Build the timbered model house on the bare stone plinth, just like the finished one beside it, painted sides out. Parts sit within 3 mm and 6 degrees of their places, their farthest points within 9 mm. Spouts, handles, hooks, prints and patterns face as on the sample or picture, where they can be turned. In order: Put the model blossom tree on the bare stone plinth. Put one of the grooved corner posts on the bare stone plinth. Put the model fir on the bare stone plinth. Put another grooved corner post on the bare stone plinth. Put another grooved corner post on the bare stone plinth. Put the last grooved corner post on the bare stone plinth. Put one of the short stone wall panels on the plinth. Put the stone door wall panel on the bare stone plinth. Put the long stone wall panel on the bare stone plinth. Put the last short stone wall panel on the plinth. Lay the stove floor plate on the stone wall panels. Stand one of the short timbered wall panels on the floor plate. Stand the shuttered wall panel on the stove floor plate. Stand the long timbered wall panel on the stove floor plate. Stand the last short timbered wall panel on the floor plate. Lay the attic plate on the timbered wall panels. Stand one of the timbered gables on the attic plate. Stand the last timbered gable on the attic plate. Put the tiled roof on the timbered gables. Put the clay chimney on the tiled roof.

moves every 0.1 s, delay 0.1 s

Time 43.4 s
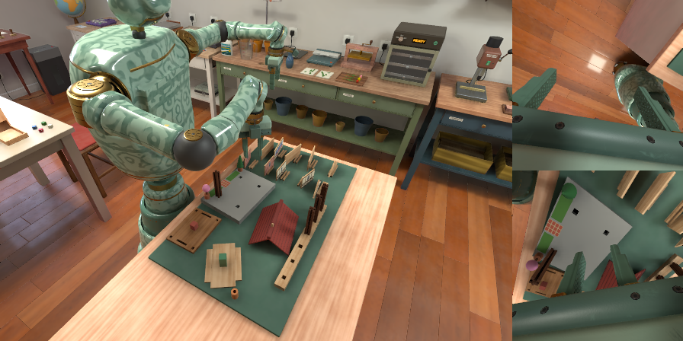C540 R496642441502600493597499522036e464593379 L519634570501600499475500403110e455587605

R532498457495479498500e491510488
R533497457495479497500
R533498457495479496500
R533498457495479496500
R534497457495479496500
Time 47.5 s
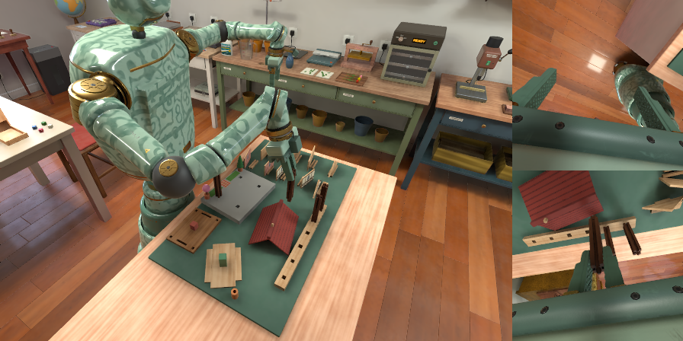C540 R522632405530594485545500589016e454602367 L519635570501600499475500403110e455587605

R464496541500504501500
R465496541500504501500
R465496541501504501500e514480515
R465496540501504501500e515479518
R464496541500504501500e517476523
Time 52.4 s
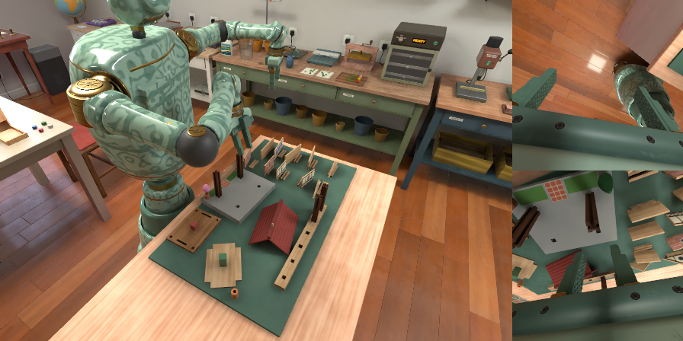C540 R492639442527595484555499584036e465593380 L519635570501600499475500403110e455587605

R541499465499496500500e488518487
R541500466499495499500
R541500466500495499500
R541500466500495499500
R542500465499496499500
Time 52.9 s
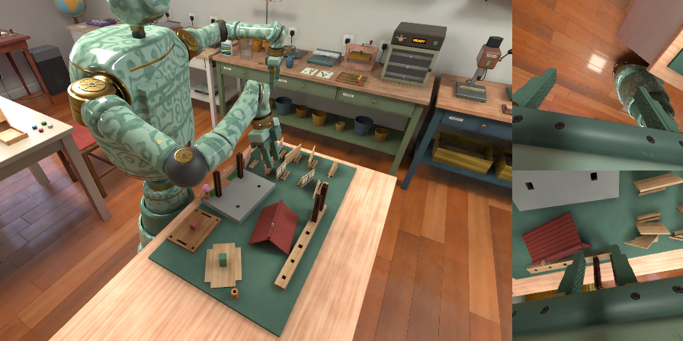C540 R514638424527595486547500588036e459602373 L519635570501600499475500403110e455586605

R542500466499496499500
R541499467500495499500
R540501468500495499500
R536504471500496498500
R526507479499497498500
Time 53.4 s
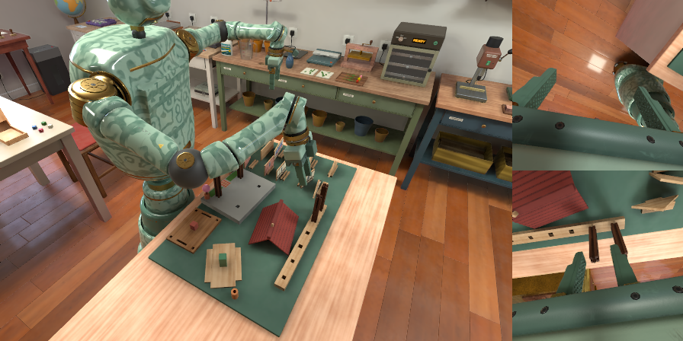C540 R537638405528595488540500592036e460604377 L519635570501600499475500403110e455586605

R516509487
R508506494
hold
hold
hold
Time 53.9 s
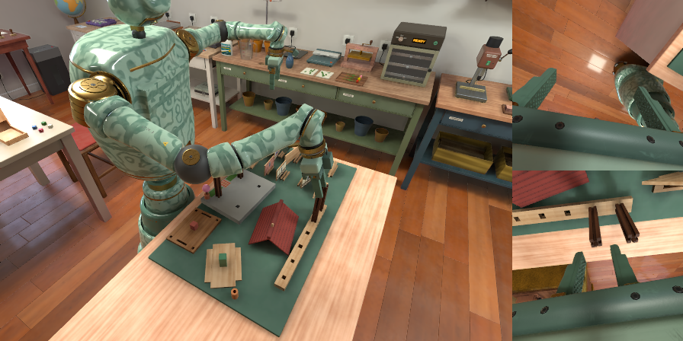C540 R545641398529595488537500593036e462604380 L519635570501600499475500403110e455586605

hold
hold
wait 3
R499507500
R499514500
R499518500
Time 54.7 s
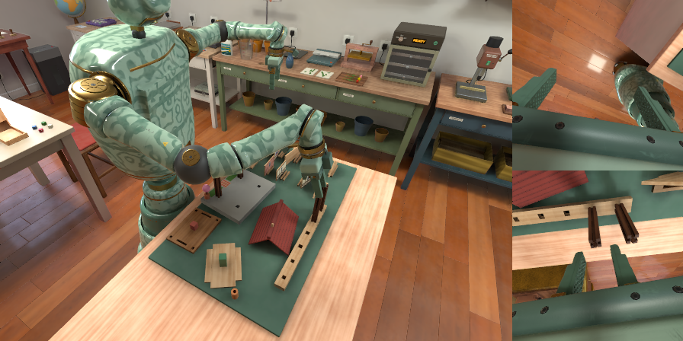C540 R545643398530595488537500593036e462605380 L519635570501600499475500403110e455586605

R500518500
R499517500
R499514500500501500500
R500508500
R499503500500500500500
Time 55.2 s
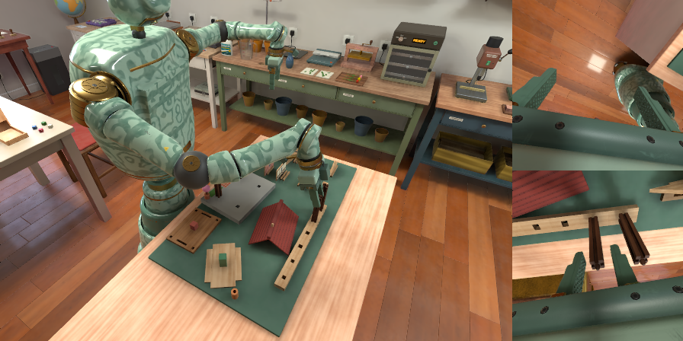C540 R545652398530595488537500593036e461609381 L519635570501600499475500403110e455586605

hold
hold
R500499500500500500464
hold
hold
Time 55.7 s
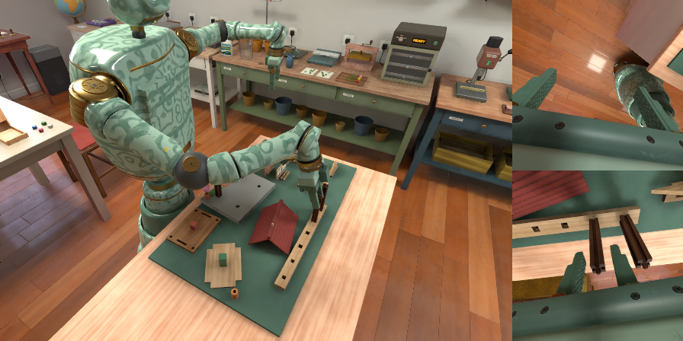C540 R545653398530595487538500593032e461610381 L519635570501600499475500403110e455586605

hold
R499498500
R499492500
R499483500
R497475501
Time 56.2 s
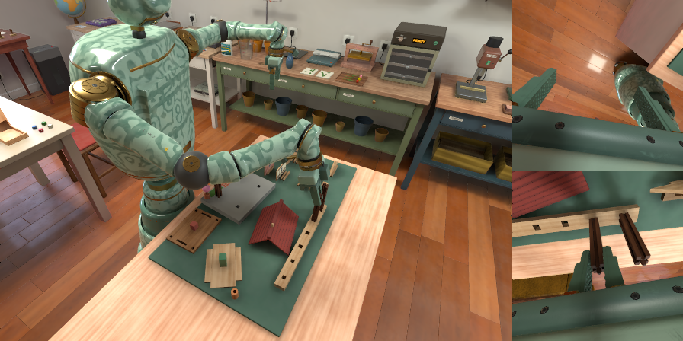C540 R545651398530595487538501593016e461609381 L519635570501600499475500403110e455586605

R492469502500501500500
R480468504500502500500
R468470507500503500500
R459479509500504501500
R453488510500505501500
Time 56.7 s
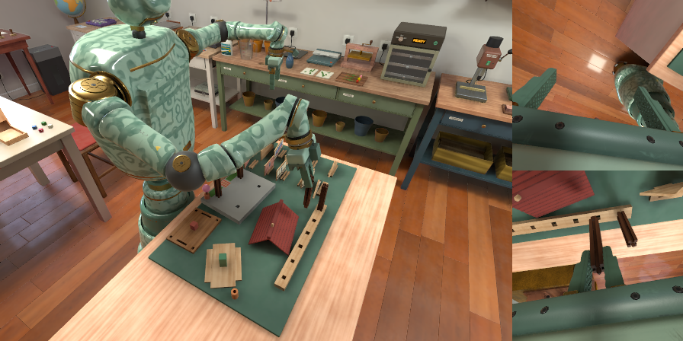C540 R537636400531594487540500592016e459604374 L519635570501600499475500403110e455586605

R451494510501505501500
R449498511501505502500
R449501511500506502500
R450504511500506501500
R451510511501505501500
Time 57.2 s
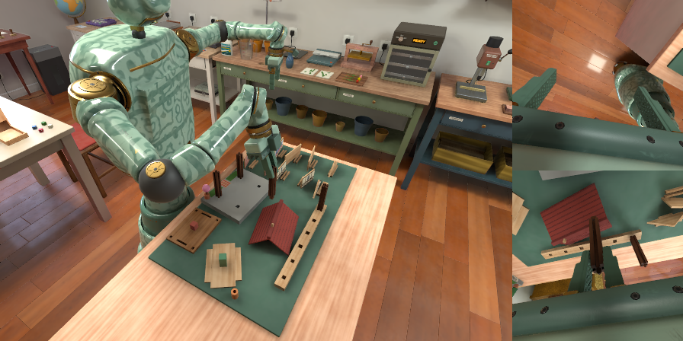C540 R508633406529594484550500587016e449600361 L519635570501600499475500403110e455586605

R453515510501505502500
R458519509500505502500e491504493
R465521508500504501500
R477520506
R487517503
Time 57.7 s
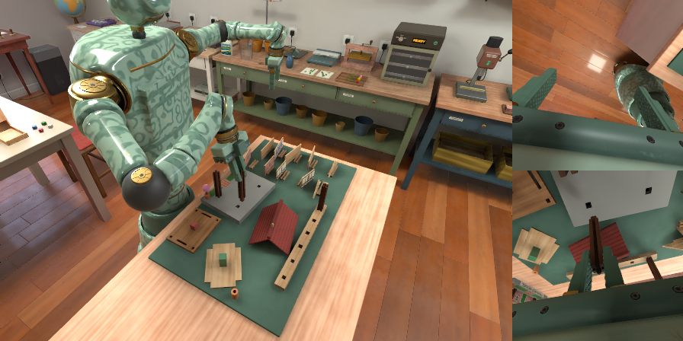C540 R488641411527594482556499583016e443601355 L519635570501600499475500403110e455587605

R494510501
hold
hold
hold
R499501500500501500500
R499503500
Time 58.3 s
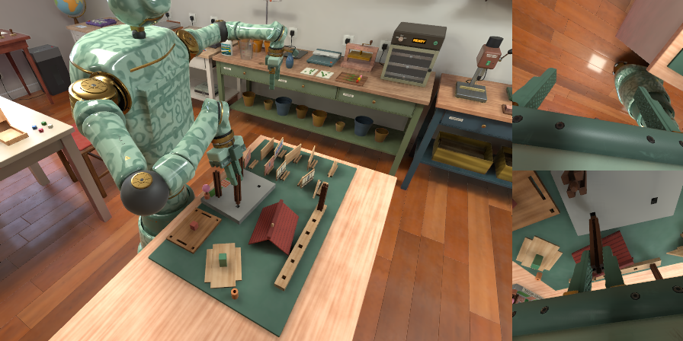C540 R484646412527595482557499582016e441603355 L519635570501600499475500403110e455587605

R499504500
R499504500
R499504500
R499504500
R500505500
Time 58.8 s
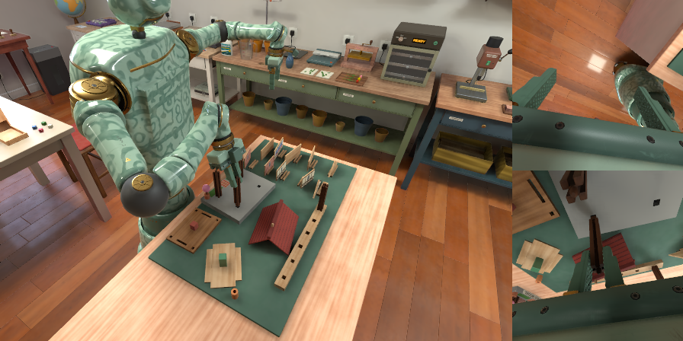C540 R484648412527595482557499582016e441605355 L519635570501600499475500403110e455587605

R500505500
R499504500
R499504500
R499506500
R500507500
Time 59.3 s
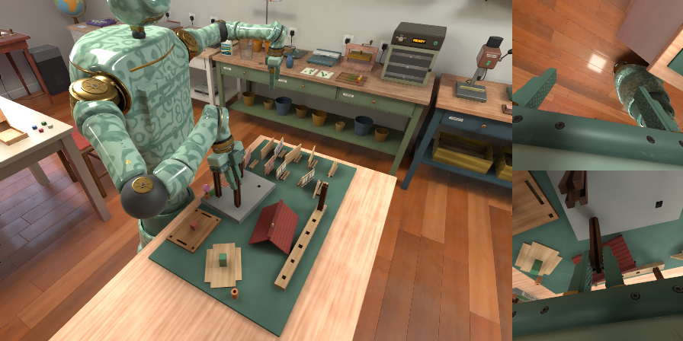C540 R484650412527595482557499582016e440607356 L519635570501600499475500403110e455587605

R500507500
R499507500
R499506501
hold
hold
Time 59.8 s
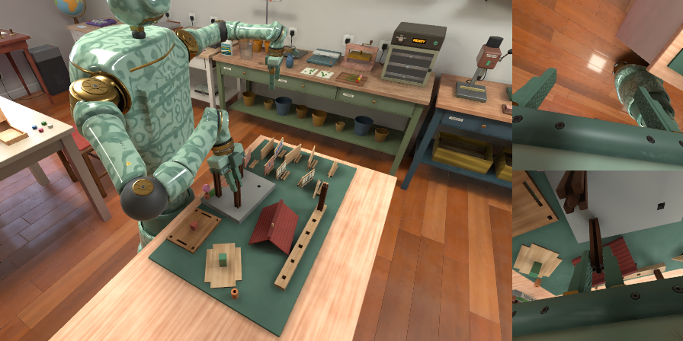C540 R484652412527594481557500582016e440608356 L519635570501600499475500403110e455587605

R500506500
R500507500
hold
hold
R499504500
R499502500501500501520
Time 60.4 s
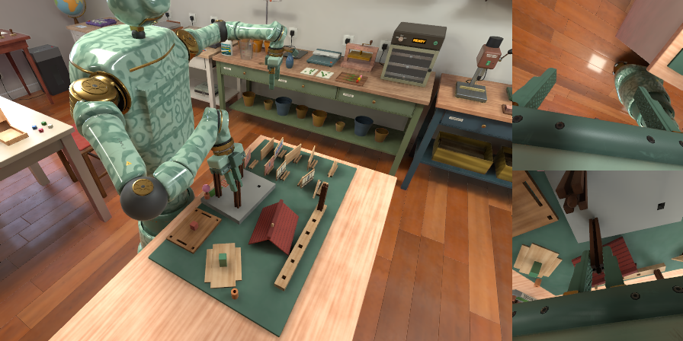C540 R484652412527594482557500582016e440608356 L519635570501600499475500403110e455587605

R499501500
R500500500
hold
R500498501
R500490500
R501479500
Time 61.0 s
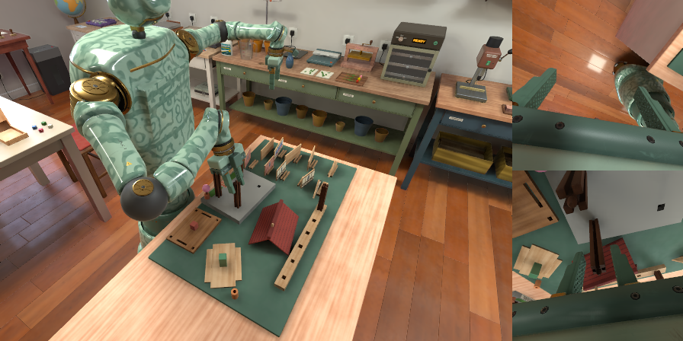C540 R484652412526595482557499582036e440608356 L519635570501600499475500403110e455587605

R510471500
R522469499500499500500e513483505
R537478499500498500500
R548490499500497500500
R554497499500497500500
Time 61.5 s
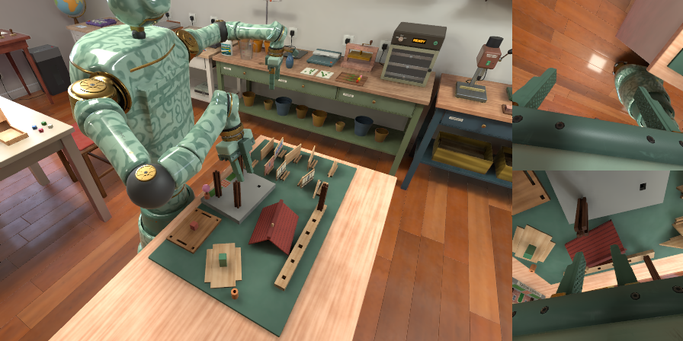C540 R493639411526595483556499583036e446600358 L519635570501600499475500403110e455587605

R555499499500497499500
R554499499500496499500
R554500499499496499500
R554500499499497498500e521508534
R555500499500497498500
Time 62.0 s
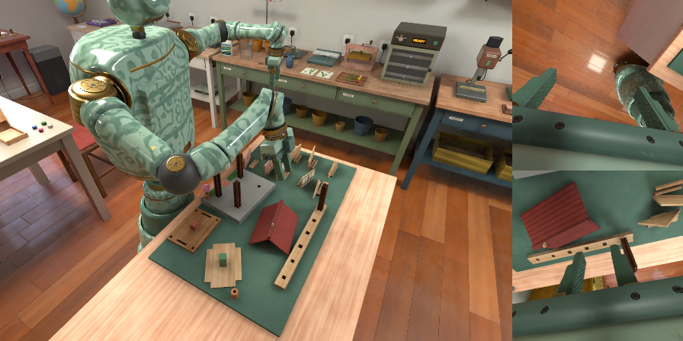C540 R523638411526595484551500586036e457603372 L519635570501600500475500403110e455587605

R553502499500497499500
R548504499499497498500
R536507499499498498500
R522509498
R510507499
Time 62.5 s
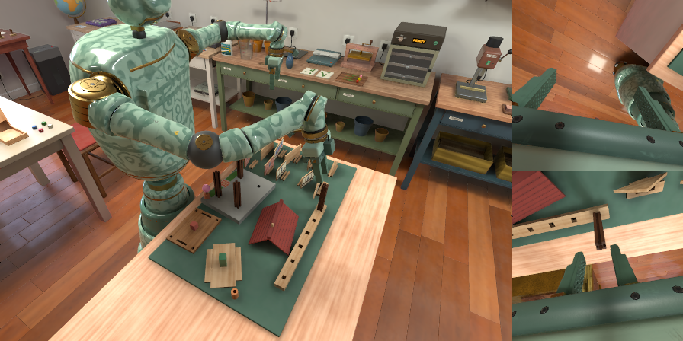C540 R549640411527595485547500588036e468601392 L519635570501600500475500403110e455587605

hold
hold
hold
R499507499
R499514499
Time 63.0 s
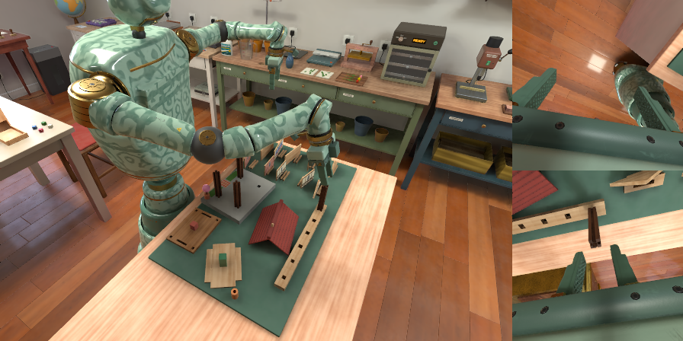C540 R552642410528595485547500589036e469601394 L519635570501600499475500403110e455587605

R499518499
R500518500
R499517500
R499514500
R500508499
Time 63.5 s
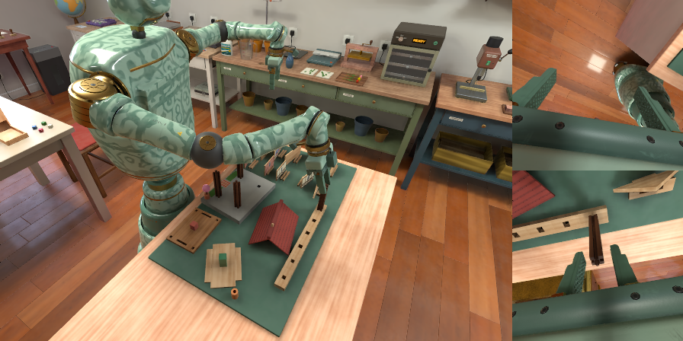C540 R552651410528595485546500589036e468605395 L519635570501600499475500403110e455587605

hold
hold
R499499501500500500464
hold
hold
